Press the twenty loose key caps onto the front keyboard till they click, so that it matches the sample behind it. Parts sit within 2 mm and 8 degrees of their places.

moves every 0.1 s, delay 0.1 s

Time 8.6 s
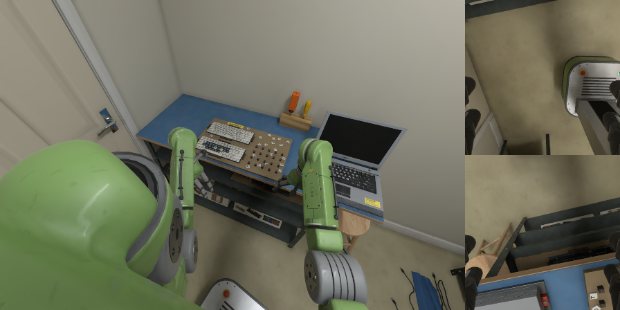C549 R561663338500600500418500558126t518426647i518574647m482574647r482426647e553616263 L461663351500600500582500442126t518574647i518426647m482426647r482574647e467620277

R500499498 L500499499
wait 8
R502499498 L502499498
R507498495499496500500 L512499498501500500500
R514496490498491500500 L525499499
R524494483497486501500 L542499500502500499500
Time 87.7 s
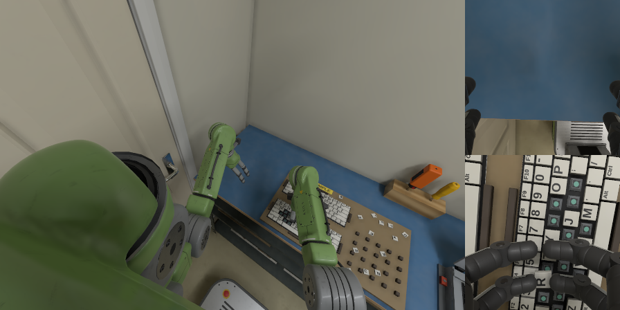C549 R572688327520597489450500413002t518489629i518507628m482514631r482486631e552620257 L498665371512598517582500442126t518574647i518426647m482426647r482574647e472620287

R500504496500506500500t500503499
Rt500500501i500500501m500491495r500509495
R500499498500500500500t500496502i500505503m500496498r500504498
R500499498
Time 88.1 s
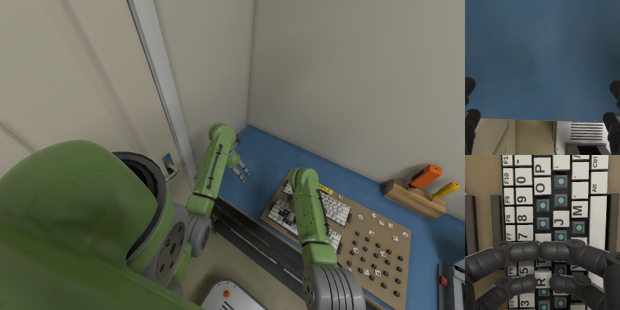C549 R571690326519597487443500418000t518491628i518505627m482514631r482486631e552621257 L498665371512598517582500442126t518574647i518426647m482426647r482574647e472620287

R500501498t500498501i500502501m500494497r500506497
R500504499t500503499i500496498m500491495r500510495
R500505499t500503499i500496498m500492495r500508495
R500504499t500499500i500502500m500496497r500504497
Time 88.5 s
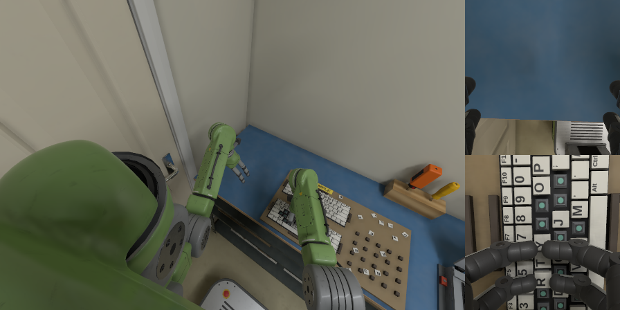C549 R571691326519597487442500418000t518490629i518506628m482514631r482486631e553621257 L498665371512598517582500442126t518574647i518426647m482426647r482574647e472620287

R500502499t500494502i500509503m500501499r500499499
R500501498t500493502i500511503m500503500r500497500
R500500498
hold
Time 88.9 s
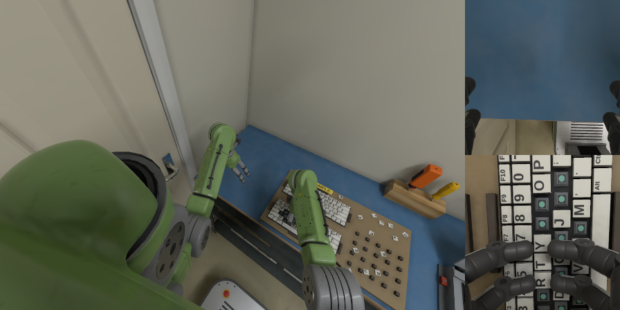C549 R571693326519597487442500418013t518484630i518514630m482515630r482485630e553621257 L498665371512598517582500442126t518574647i518426647m482426647r482574647e472620287

R500498499r500498500
R500496499r500499500
R501496498t500506500i500495500m500495500r500505500
R501497497r500505500
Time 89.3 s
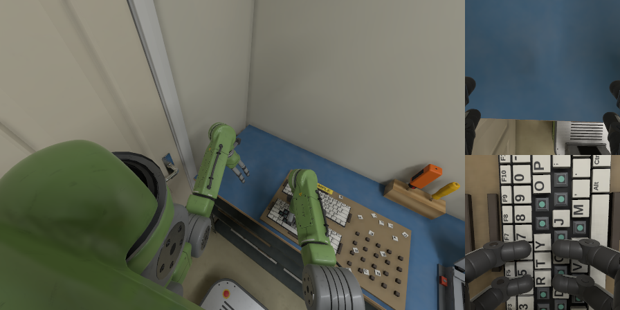C549 R571692326519597487443500418017t518483630i518516631m482516631r482483631e552621257 L498665371512598517582500442126t518574647i518426647m482426647r482574647e472620287

R501498497i500495500m500495500r500505500
R501500498t500499499i500499499m500499499r500501499
R501503499t500501499i500496498m500496498r500505498
R500505499t500499500i500499500m500499500r500501500
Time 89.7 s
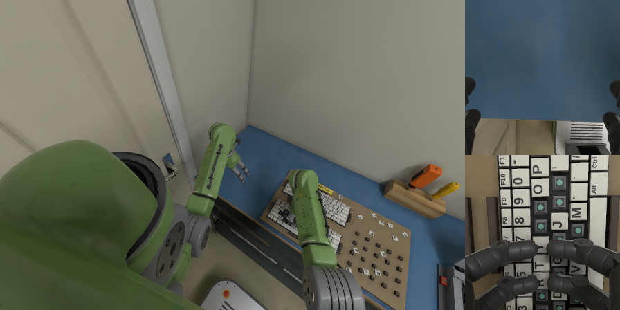C549 R572692325519597487443500418007t518488630i518512630m482512630r482488630e553621257 L498665371512598517582500442126t518574647i518426647m482426647r482574647e472620287

R500507499t500502499i500496498m500496498r500504498
R500508498t500501501i500500501m500500501r500500501
R500509497t500501500i500498500m500499501r500501501
Rt500503498i500495498m500496499r500504499
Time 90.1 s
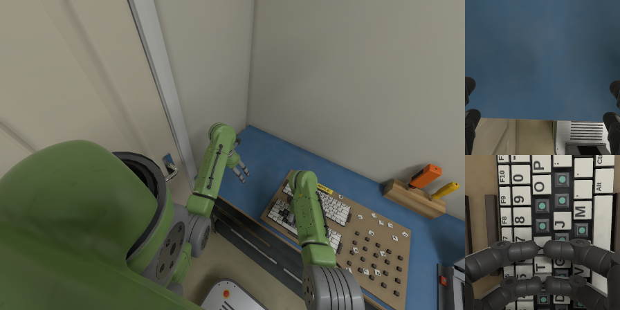C549 R572693326518598488442500418004t518489630i518509629m482509628r482492628e553622258 L499665371512598517582500442126t518574647i518426647m482426647r482574647e473621288

Rt500506496i500491495m500492497r500508497
Rt500505498i500493496m500492498r500507498
Rt500498503i500505503m500503505r500496505
R500506496m500504506r500494506
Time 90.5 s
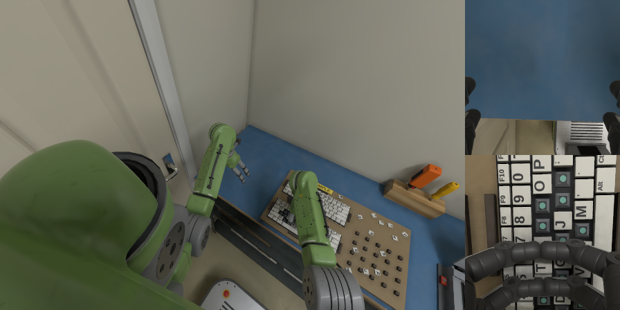C549 R572694326518598488443500418000t518492628i518505627m482507626r482494626e553622258 L499665371512598517582500442126t518574647i518426647m482426647r482574647e473621288

Rt500498502m500505506r500493506
R500502496m500506506r500492506
R500492496m500507506r500492506
R506485496499496499500t500495500i500505500m500513505r500487505
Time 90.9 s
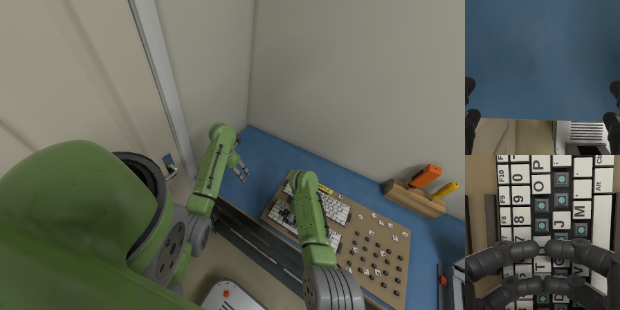C549 R572693326518598488442500418003t518490631i518510631m482507629r482492629e553622257 L499665371512598517582500442126t518574647i518426647m482426647r482574647e473621288

R518482496500491499500t500491500i500509500m500512501r500488501
R533485493500483500500i500508500m500506498r500494498
R548487491499474500500m500501497r500499497
R558490491499468500500r500502498
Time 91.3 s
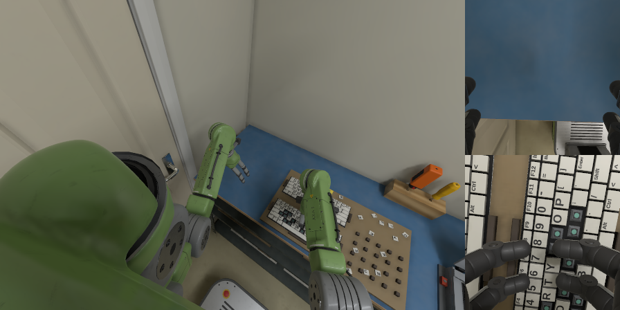C549 R582686324520598491459500409019t518482631i518518631m482520632r482480632e555621254 L499665371512598517582500442126t518574647i518426647m482426647r482574647e472620287

R560493491500467500500
R559496491501466499500
R559497491501466499500
R558499491500467499500
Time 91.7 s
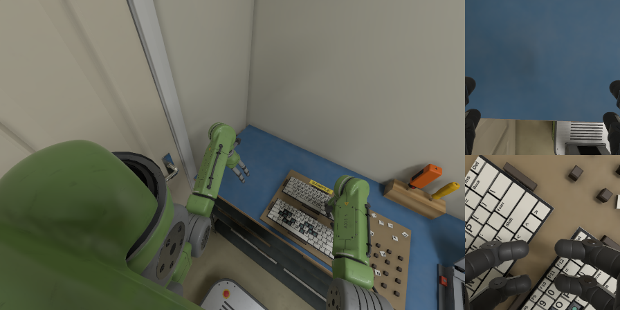C549 R608684321522598502509500400021t518481631i518519631m482519630r482481631e563620249 L498665371512598517582500442126t518574647i518426647m482426647r482574647e472620287

R557501491500467499500
R556503491501466499500
R556506490501466499500
R549509491501471499500
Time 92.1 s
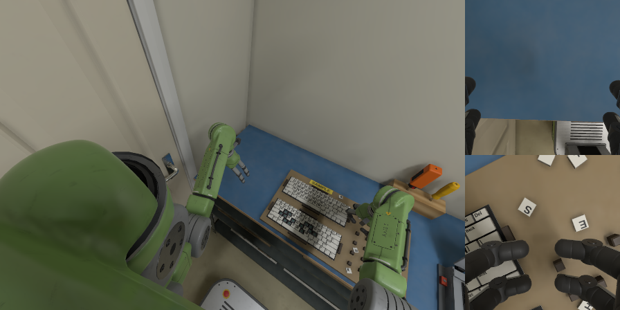C549 R633685318518598512556500417021t518481631i518519631m482519630r482481631e574618248 L498664371512598517582500442126t518574647i518426647m482426647r482574647e472620287

R536511493501478500500
R521509496500487500500
R507504498500495499500
hold
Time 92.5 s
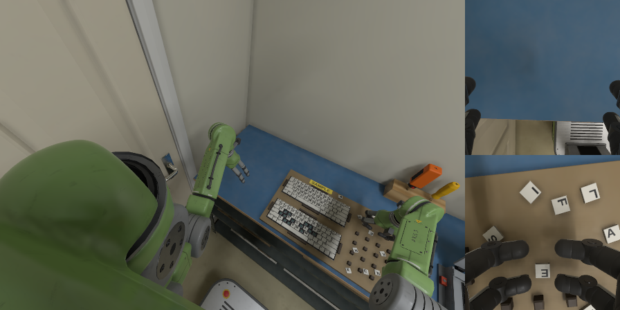C549 R646689316514598517576500435021t518481631i518519631m482519630r482481631e584615250 L498664371512598517582500442126t518574647i518426647m482426647r482574647e472620287

R498499499
hold
hold
hold
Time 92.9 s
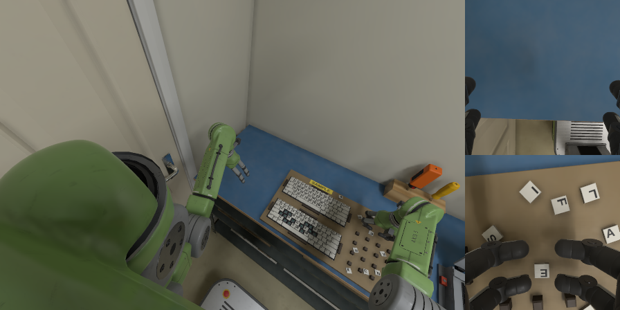C549 R646689316515597517577500436021t518481631i518519631m482519630r482481631e585616249 L498664371512598517582500442126t518574647i518426647m482426647r482574647e472620287

R499500500
hold
R499499500
hold
hold
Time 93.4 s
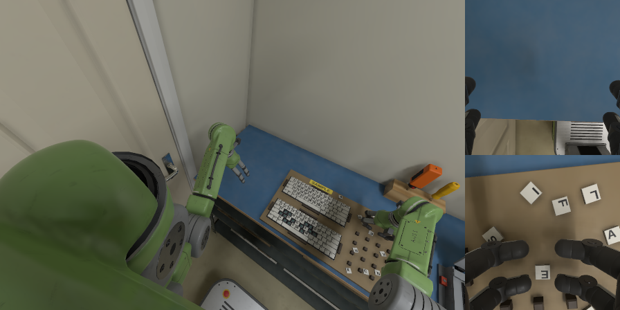C549 R646689316515597517577500436021t518481631i518519631m482519630r482481631e584616250 L498665371512598517582500442126t518574647i518426647m482426647r482574647e472620287

R499505499500499500500
R499510499
R499510499
R500507499t500503500i500497500m500497500r500503500
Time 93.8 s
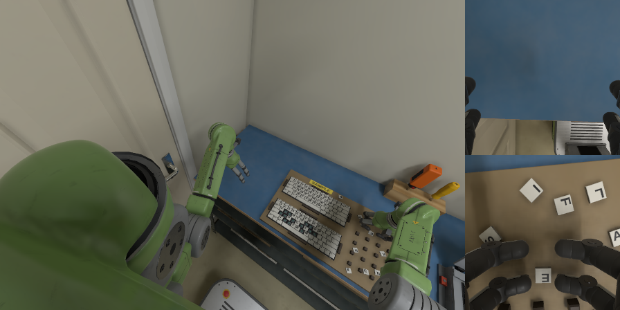C549 R646692316514598517577500436021t518481631i518519631m482519630r482481631e585616250 L498664371512598517582500442126t518574647i518426647m482426647r482574647e472620287

R500504499t500505500i500495500m500495500r500505500
Rt500505500i500495500r500505500
R499500499t500504500i500495500m500495500r500505500
Rt500503500i500495500m500495500r500505500
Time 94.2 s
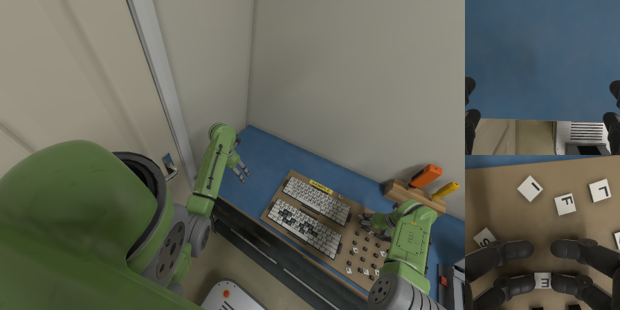C549 R646694316514597517577500436012t518486631i518514631m482515630r482486631e585617250 L498665371512598517582500442126t518574647i518426647m482426647r482574647e472620287

Rt500503500i500496500m500500501r500501500
Rt500501500i500499500m500499500
Rt500500499i500497498m500496498r500504498
Rt500501498i500496497m500494497r500506497
R499499499t500501498m500494497
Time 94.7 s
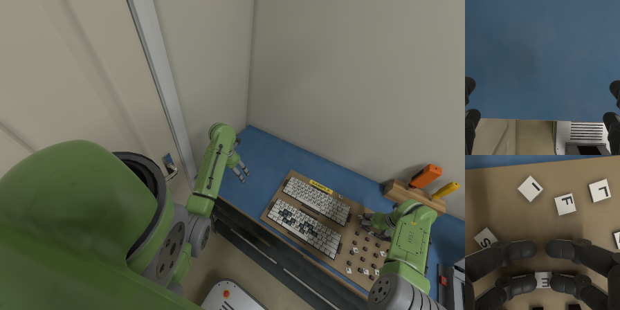C549 R646694316514597517577500436006t518489631i518510631m482514631r482487631e585617250 L498665371512598517582500442126t518574647i518426647m482426647r482574647e472620287

R499496499r500506497
R500491499
R500487499i500499499m500493496r500507496
R500490499t500501500i500498499m500492496r500508496
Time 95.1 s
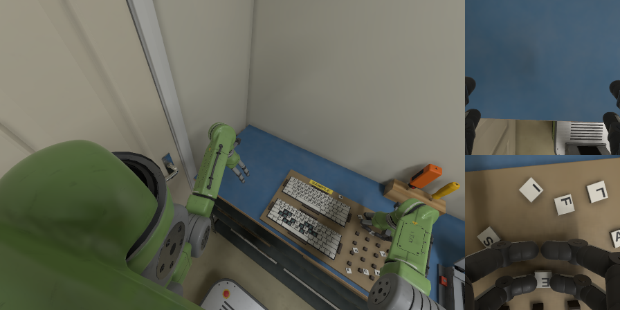C549 R646692316514597517577500436001t518490629i518507628m482514631r482487631e585617250 L498665371512598517582500442126t518574647i518426647m482426647r482574647e472620287

R499496499t500501499i500497499m500491495r500509495
Rt500502499i500497499m500490495r500510495
Ri500497499m500489494r500511494
R499498500500501500500t500502499i500497499
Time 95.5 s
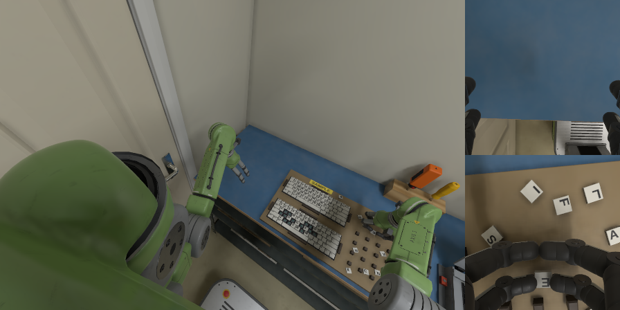C549 R646690316515597517577500436000t518491628i518504627m482514631r482487631e584616250 L498664371512598517582500442126t518574647i518426647m482426647r482574647e472620287

R493494500500508500500t500501500i500500499m500491495r500509495
R486489501501516500500t500497501i500505502m500496498r500504498
R477488502500527500500
R469490503500537500500t500498501i500502501m500494497r500506497
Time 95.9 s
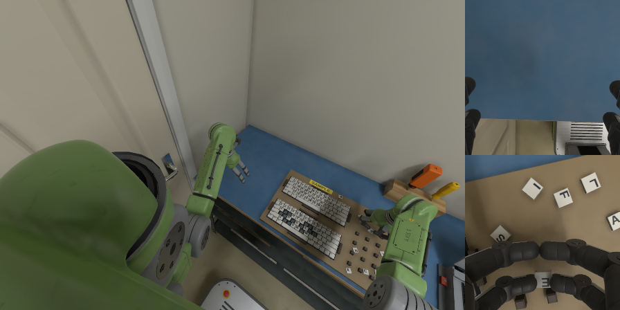C549 R642687316517597515565500424001t518490629i518506628m482514631r482487631e581617249 L498665371512598517582500442126t518574647i518426647m482426647r482574647e472620287

R465492503500541500500t500502499i500496498m500491495r500509495
R464494503499541500500t500504498i500494497m500488494r500512494
R464496503499541500500t500504498
R463498503500542500500
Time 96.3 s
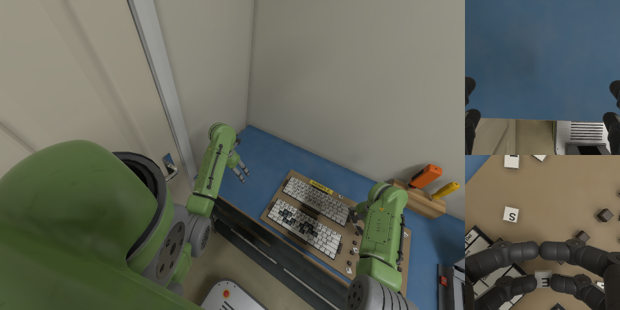C549 R628684318523597502510500401000t518491628i518504627m482514631r482487631e573619250 L498665371512598517582500442126t518574647i518426647m482426647r482574647e472620287

R462498502500542501500t500500501i500500501m500491495r500509495
R461498502500541501500t500497502i500505503m500496498r500504498
R460499503499541501500
R459499504499541501500t500499500i500502501m500494497r500506497
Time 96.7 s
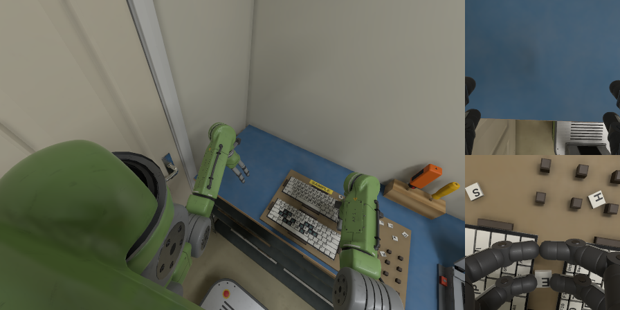C549 R611684318520597489450501413001t518490629i518506628m482514631r482487631e568619254 L498665371512598517582500442126t518574647i518426647m482426647r482574647e472620287

R458500504500541500500t500502498i500496497m500491494r500509494
R458500504500542500500t500504497i500493495m500488493r500512493
R458501505500542501500i500494496
R458502506500541501500t500502499i500497498
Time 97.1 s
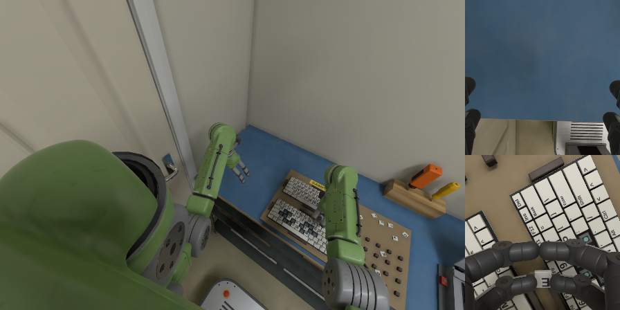C549 R592684320510597479409501459000t518491628i518504626m482514631r482487631e564619258 L498665371512598517582500442126t518574647i518426647m482426647r482574647e472620287

R457503507500541501500t500498501i500503502m500494497r500506497
R457504508500541501500t500497502i500505503m500496498r500504498
R458505509501541501500
R459507510501540501500t500501500i500499500m500492496r500508496
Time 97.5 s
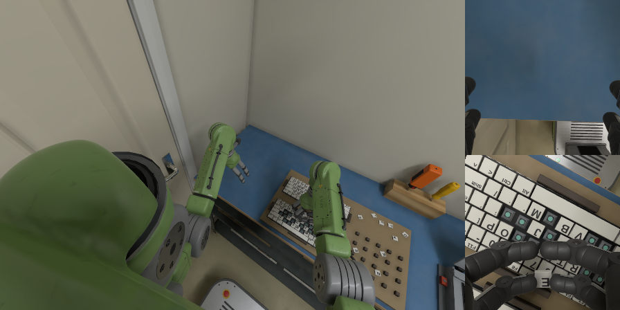C549 R576686323498597477401501512000t518490628i518506628m482514631r482487631e560621262 L498665371512598517582500442126t518574647i518426647m482426647r482574647e472620287

R467510507500532501500t500504498i500494497m500489494r500511494
R478510505500522501500
R489507502501511501500r500512493
Rt500499500i500500499m500491495r500509495
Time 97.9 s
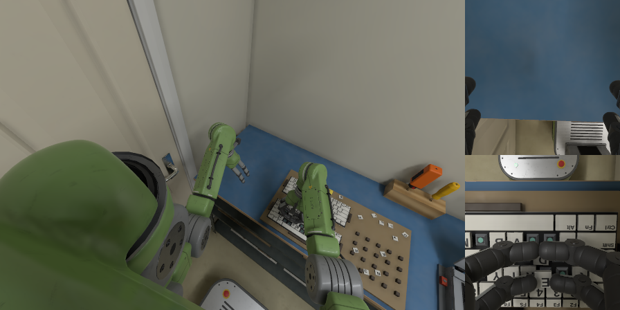C549 R560690327487597481419501558000t518491628i518504627m482514631r482487631e557625263 L498665371512598517582500442126t518574647i518426647m482426647r482574647e472620287

R501500498501501500500t500497502i500505502m500496498r500504498
hold
Rt500499501i500502501m500494497r500506497
Rt500503498i500496498m500491495r500509495
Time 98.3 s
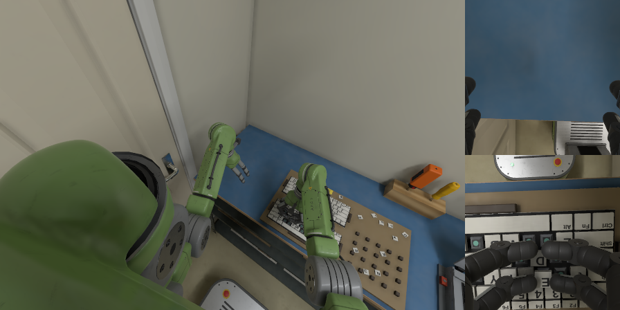C549 R560690327487597482420500559003t518489630i518508628m482514631r482487631e556626262 L498665371512598517582500442126t518574647i518426647m482426647r482574647e472620287

Rt500504497i500493496m500488493r500512493
Ri500495497m500488494
R501499498
Rt500498501i500503502m500494497r500506497
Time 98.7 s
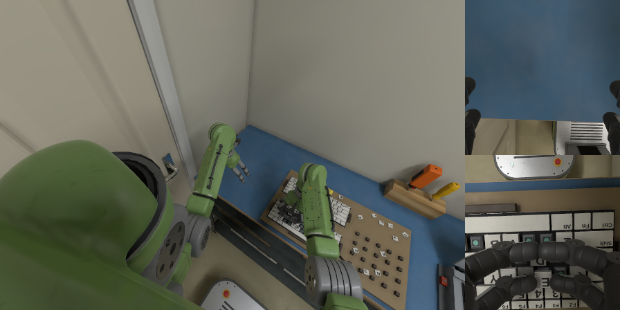C549 R560690327487597482419500559000t518491628i518504626m482514631r482487631e556626262 L498665371512598517582500442126t518574647i518426647m482426647r482574647e472620287

Rt500497502i500505503m500496498r500504498
Rt500497502
Rt500501500i500499500m500492496r500508496
R500501499t500504498i500494497m500489494r500511494
